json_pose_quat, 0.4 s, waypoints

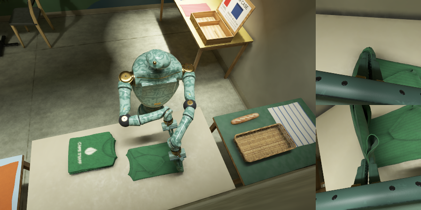R 487 27 1017, 53 16 -83, -3 -98 -21, 5. L 705 22 1014, 53 17 -83, -3 -98 -22, 4. Base. Camera 928 -287 2293, -48 18 -86, 23 97 8
{"right": {"position": [0.487, 0.027, 1.017], "rotation": [0.098, -0.956, 0.044, -0.272], "gripper": 0.005}, "left": {"position": [0.705, 0.022, 1.014], "rotation": [0.100, -0.956, 0.045, -0.273], "gripper": 0.004}, "base": [0.000, 0.000, 0.000]}

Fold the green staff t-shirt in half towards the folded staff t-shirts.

{"right": {"rotation": [0.099, -0.956, 0.044, -0.272], "gripper": 0.000}, "left": {"position": [0.705, 0.023, 1.014], "gripper": 0.003}, "base": [-0.003, -0.078, -0.001]}
